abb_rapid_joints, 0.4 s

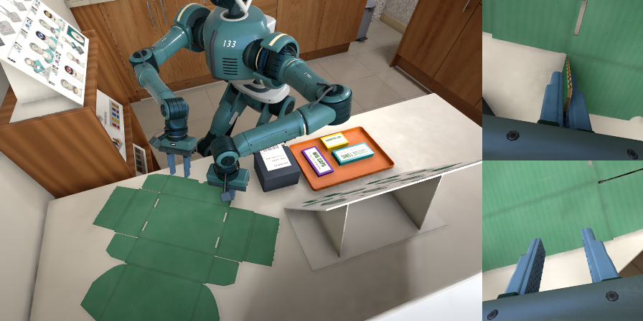R joints 89 -12 -87 65 -109 75 -126, 512 186 52, 35 22 -91, 42 -90 -5, 41. L joints 114 63 -119 98 -81 81 59, 460 363 31, 0 0 -100, 47 -88 0, 2. Torso joints 237. Base. Camera 727 688 717, -44 -45 -78, -67 74 -4
T_ROB_R: MoveAbsJ [89.4,-11.8,-87.2,64.6,-109.2,75.1,-126.0], vmax, fine, tool0;
T_ROB_R: g_MoveTo 40.8;
T_ROB_L: MoveAbsJ [113.5,63.3,-119.4,97.6,-80.6,80.6,58.9], vmax, fine, tool0;
T_ROB_L: g_MoveTo 2.4;
Set_torso [237.0];
Set_base [0.0,0.0,0.0];

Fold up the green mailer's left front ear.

T_ROB_R: MoveAbsJ [87.9,-9.7,-84.0,71.8,-107.6,82.7,-110.8], vmax, fine, tool0;
T_ROB_R: g_MoveTo 50.3;
T_ROB_L: MoveAbsJ [113.0,66.7,-119.2,93.6,-81.6,81.8,40.0], vmax, fine, tool0;
T_ROB_L: g_MoveTo 0.0;
Set_torso [238.3];
Set_base [0.0,-0.1,0.0];
